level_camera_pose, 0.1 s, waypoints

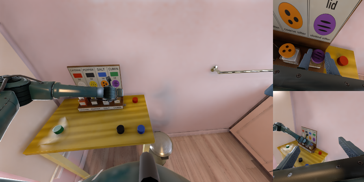R 281 78 159, -67 7 74, 70 -28 66, 110. L -144 411 499, -7 64 76, 100 0 9, 36. Base. Camera 1446, 0 62 79, 100 0 0
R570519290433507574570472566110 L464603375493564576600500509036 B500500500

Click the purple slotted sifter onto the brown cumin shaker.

R570520291433507574570472566110 L464608374494567574600500509000
